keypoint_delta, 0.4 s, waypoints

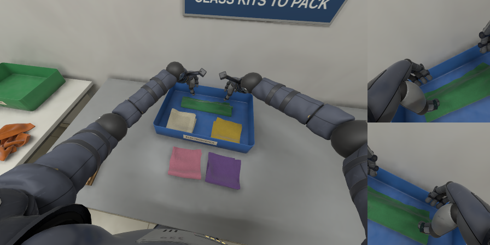R 215 508 574, -20 96 17, 25 -11 96, 44, tips 15 17 124, 21 76 125, 4 76 125, -12 77 122, -28 79 109. L 56 508 613, 26 97 5, -25 11 -96, 44, tips 15 -17 124, 21 -76 126, 4 -76 126, -13 -77 122, -28 -79 109. Base. Head 10 52. Camera 640, 0 79 61, 100 0 0

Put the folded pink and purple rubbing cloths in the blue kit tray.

R499496497499501497501500506t500500500i500500500m500500500r500500500l500500500 L500497497498500497501499505t500500500i500500500m500500500r500500500l500500500 B418500500 E500500
